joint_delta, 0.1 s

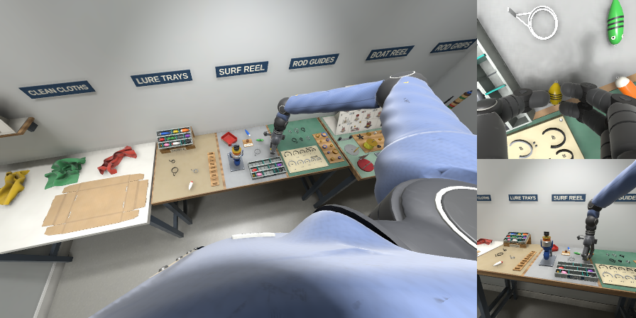R joints 75 51 -111 88 -57 -8 157, 722 -438 34, -1 0 -100, 86 -52 -1, 13, tips 0 -21 159, 15 15 161, -15 15 161. Torso joints 916. Head -15 56. Camera 126 -28 937, 53 -14 -83, -26 -97 0

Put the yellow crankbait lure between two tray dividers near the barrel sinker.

R526505482520495506414487t500508497i500494497m500494497 T499 E500500
